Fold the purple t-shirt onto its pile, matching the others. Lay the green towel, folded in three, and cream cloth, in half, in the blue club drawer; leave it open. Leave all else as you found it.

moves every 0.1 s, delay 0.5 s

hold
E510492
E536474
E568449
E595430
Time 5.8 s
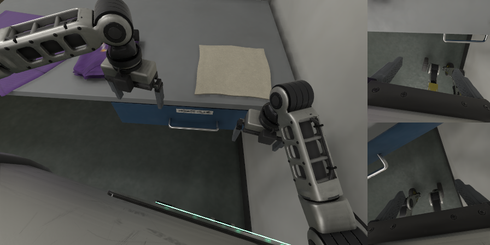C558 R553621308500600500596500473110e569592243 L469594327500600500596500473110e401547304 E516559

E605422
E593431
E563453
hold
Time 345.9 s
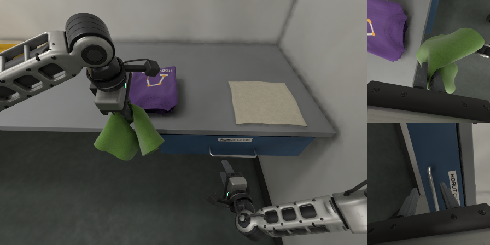C548 R537647328486537592501407537047e595575273 L463581332500597524501524403008e400546289 E500549

R498510520e489503510
R493513521
R493512519
R495508511
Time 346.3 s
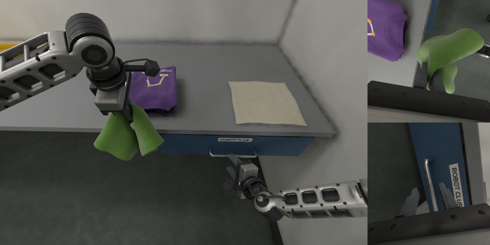C548 R544647335473549583501414551039e604564275 L463581332500597524501524403008e400546289 E500549

R498503503500500500497
hold
R500499500500500500497
hold
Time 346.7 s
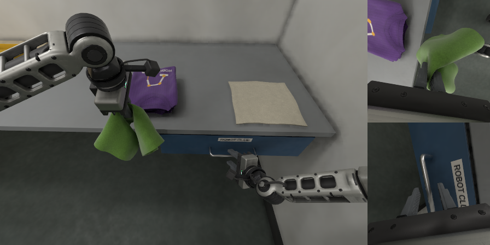C548 R544651342471552580500416554039e600565278 L463581332500597524501524403008e400546289 E500549

hold
hold
R500500500500500500464
hold
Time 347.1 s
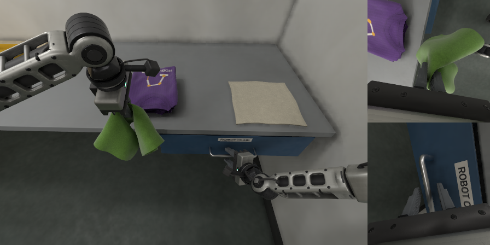C548 R543653345471552580500416554036e597567279 L463581332500597524501524403008e400546289 E500549

hold
hold
hold
hold
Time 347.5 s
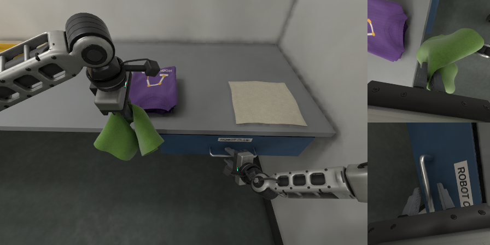C548 R543653345471552580500416554011e597567279 L463581332500597524501524403008e400546289 E500549

R500500499
R500500497
R500500494
R500500492
R500500492
R500500493
R500500493
R500500493
R500500494
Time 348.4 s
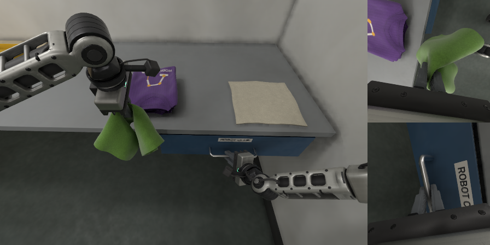C548 R543653344471552580501416554012e598567278 L463581332500597524501524403008e400546289 E500549

hold
hold
hold
R500500493
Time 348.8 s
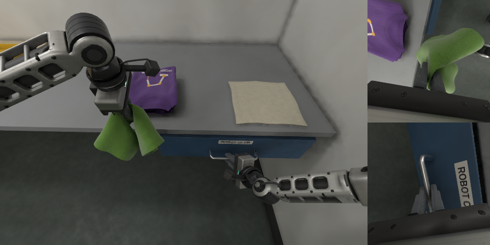C548 R543653341471552580501416554012e599567278 L463581332500597524501524403008e400546289 E500549

R500500483
R500500475
R501500473
R501500474
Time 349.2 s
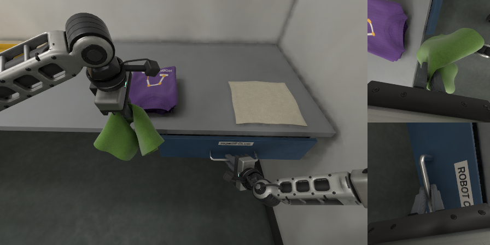C548 R542653340471552580501416554012e599567277 L463581332500597524501524403008e400546289 E500549

R501500474
R501500474
R501500474
R502500474
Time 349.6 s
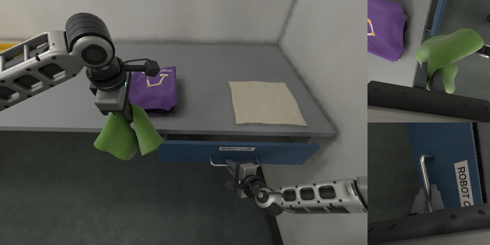C548 R542653333471552581501416554012e601568275 L463581332500597524501524403008e400546289 E500549

R502500475
R502500475
R502500474
R502500479
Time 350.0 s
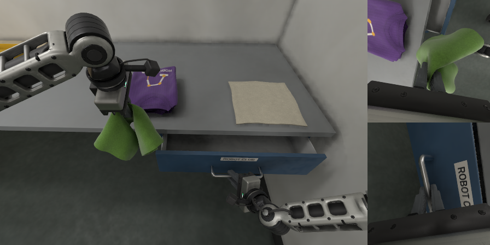C548 R542653322471552581501416554012e604569270 L463581332500597524501524403008e400546289 E500549

hold
R503500498
hold
hold
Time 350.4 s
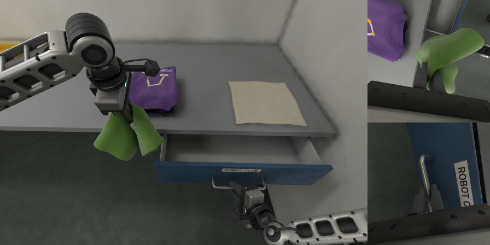C548 R542653311471552581501416554012e606570266 L463581332500597524501524403008e400546289 E500549

hold
hold
hold
R502500500500500500506
R501500500
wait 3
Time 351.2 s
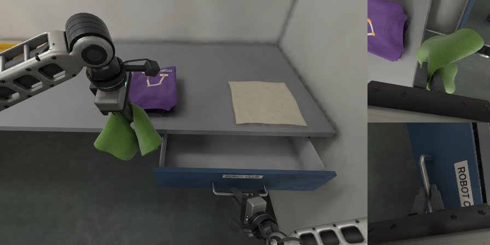C548 R542653307471552580501416554012e607571264 L463581332500597524501524403008e400546289 E500549

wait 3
B499500500
B497500500
R501500500 B495500500
B494500500
B493500500
B492500500
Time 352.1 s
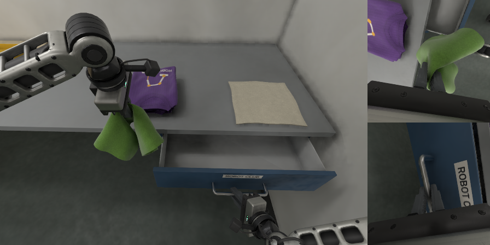C548 R542653307471552580501416554012e607571264 L463581332500597524501524403008e400546289 E500549

B491500500
B489500500
B488500500
B487500500
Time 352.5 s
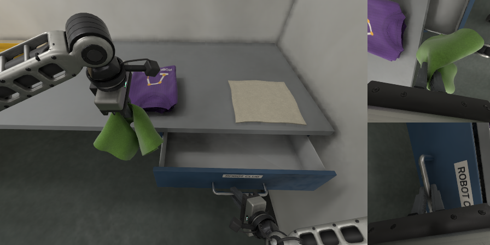C548 R542653308471552580501416554012e607571264 L463581332500597524501524403008e400546289 E500549

B487500500
B486500500
B485500500
B484500500
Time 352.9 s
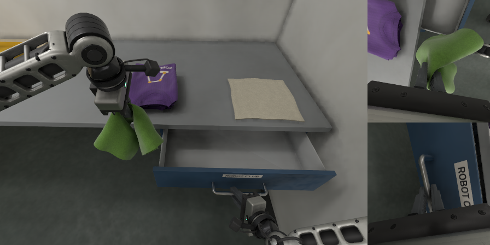C549 R542653308471552580501416554012e607571264 L463581332500597524501524403008e400546290 E500549

B483500500
B483500500
B483500500
B484500500
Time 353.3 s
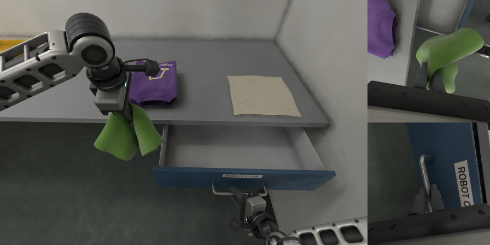C548 R542653308471552580501416554012e606571264 L463581332500597524501524403008e400546289 E500549

B484500500
R503500499500500499500 B484500500
B483500500
B484500500
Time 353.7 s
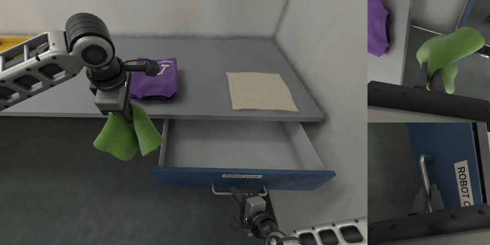C548 R541653308471552580501416554012e606571265 L463581332500597524501524403008e400546290 E500549

B485500500
B485500500
B486500500
B487500500
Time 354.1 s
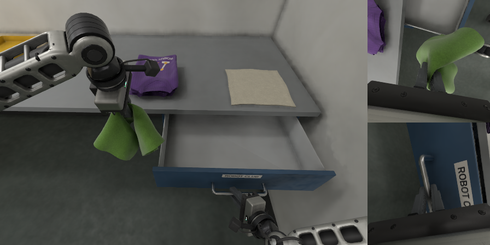C548 R541653307470552580501416554012e606571265 L463581332500597524501524403008e400546290 E500549

B488500500
B489500500
B490500500
B491500500
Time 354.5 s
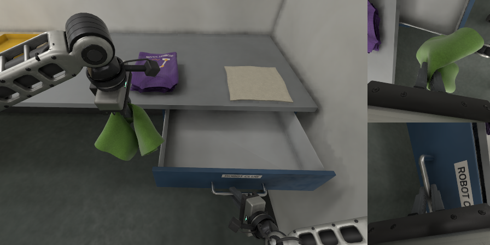C549 R541653307470552580501416554012e606571264 L463581332500597524501524403008e400546290 E500549

B493500500
B494500500
B495500500
hold
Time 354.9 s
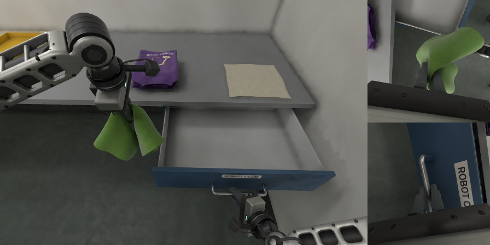C548 R541653307470552580501416554012e606571264 L463581332500597524501524403008e400546289 E500549

B499500500
hold
hold
R500500500500500500500
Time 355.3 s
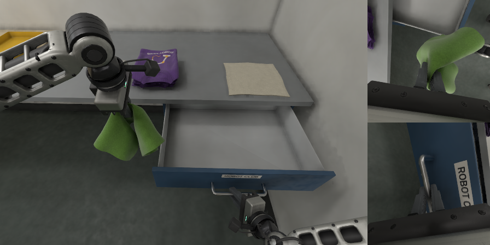C548 R541653307470552580501416554012e606571264 L463581332500597524501524403008e400546289 E500549

hold
hold
hold
hold
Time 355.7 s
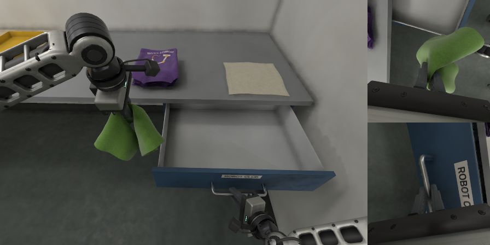C548 R541653307470552580501416554012e606571264 L463581332500597524501524403008e400546289 E500549

hold
hold
hold
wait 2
R500500500500500500526
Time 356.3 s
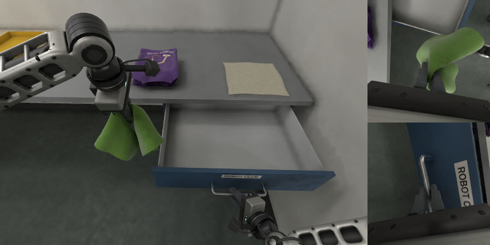C548 R541653307470552580501416554012e606571264 L463581332500597524501524403008e400546289 E500549

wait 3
R501498498
R505490485
R509481474500500500505
R508470480
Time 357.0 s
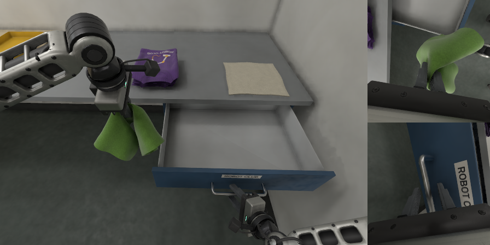C548 R541653307470552580501416554038e606571264 L463581332500597524501524403008e400546289 E500549

R503461493500500500503
R500458500e516476497
R499458501501500500504e515477497
R500458501e514478494
R499459503501500500505e513479494
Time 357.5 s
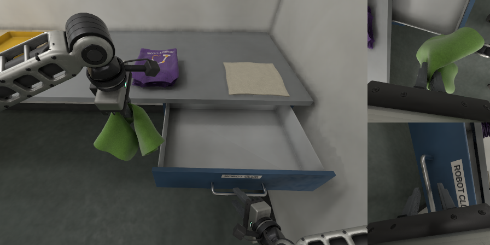C548 R544647300470552580501416555043e612566259 L463581332500597524501524403008e400546289 E500549

R495465514502501499500
R491472526504503498506
R488476533505504498500
R488476533505504498505
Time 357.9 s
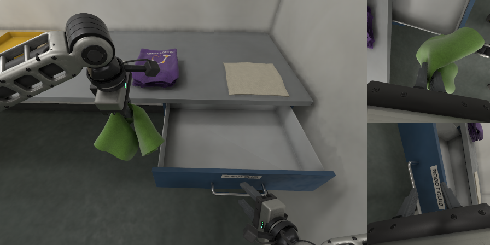C548 R544629299470552580501416555050e619556257 L463581332500597524501524403008e400546289 E500549

R489476532505504498500
R490477532505504497506e489499523
R494484534505504497500
R497491535506505497505
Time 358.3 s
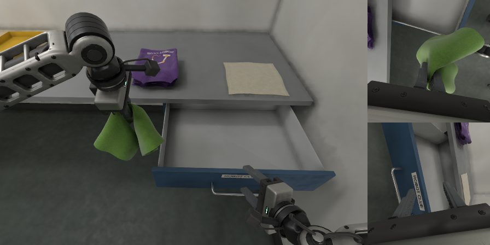C548 R542616305473550582500415552061e620553259 L463581332500597524501524403008e400546289 E500549

R500494534507506498500
R500494531507506498500
R500496519504504498500
R500498507
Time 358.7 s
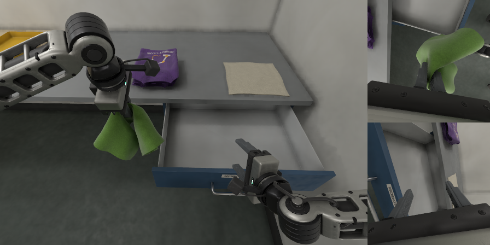C548 R537605319479545587500411546072e615554268 L463581332500597524501524403008e400546289 E500549

hold
hold
hold
B501500499
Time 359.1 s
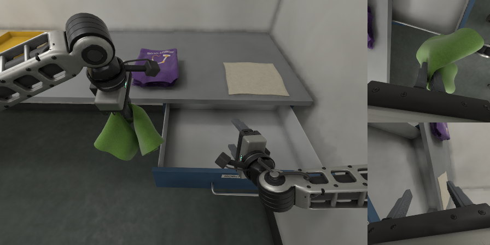C548 R536602334488537592500407537077e610556274 L463581332500597524501524403008e400546289 E500549

B509500489
B524499472
R501502501 L501501502 B539498455
R502503502 B547498447
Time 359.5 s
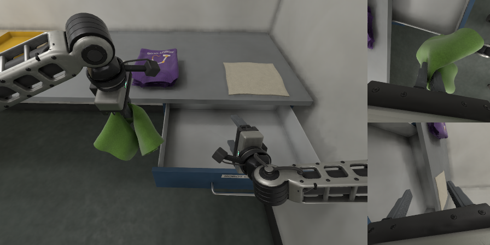C548 R536602336490536593500407536077e609556275 L463581332500597524501524403008e400546289 E500549

B546498448
L501499499 B536499458
R500499499 B520500475
L499499498
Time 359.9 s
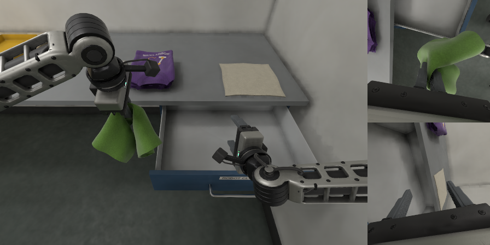C548 R536601336490536593499407536077e609557276 L463581332500597525501525403008e400546290 E500549

R498498498
hold
L500500501500501500500
hold
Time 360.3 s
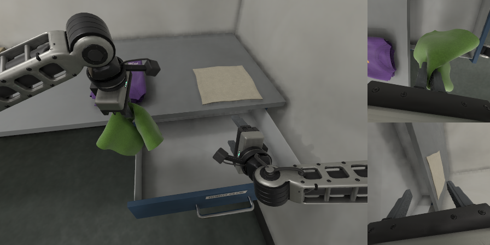C549 R537602335490536593500407536077e609556274 L463581332500597524501524403008e400546289 E500549

hold
hold
hold
hold
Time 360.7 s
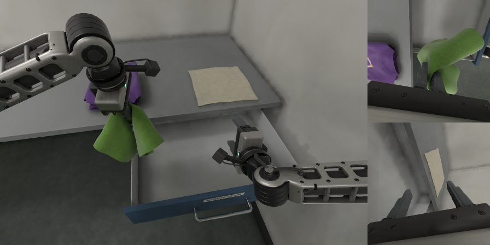C548 R536602336490536593500407536077e609557275 L463581332500597524501524403008e400546290 E500549

hold
hold
hold
hold
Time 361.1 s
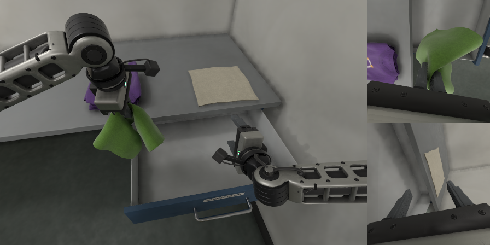C548 R536602336490536593500407536077e609556275 L463581332500597524501524403008e400546289 E500549

hold
hold
hold
hold
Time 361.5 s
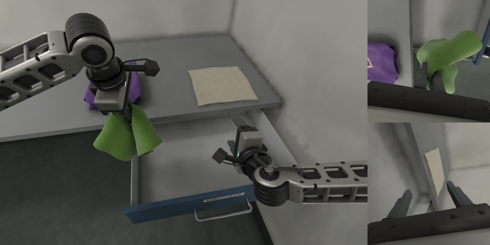C548 R536602336490536593500407536077e609556275 L463581332500597524501524403008e400546289 E500549

hold
hold
hold
hold
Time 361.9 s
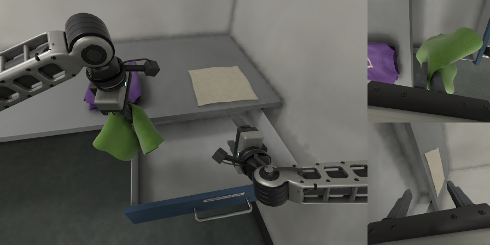C548 R536602336490536593500407536077e609556275 L463581332500597524501524403008e400546289 E500549

hold
hold
hold
hold
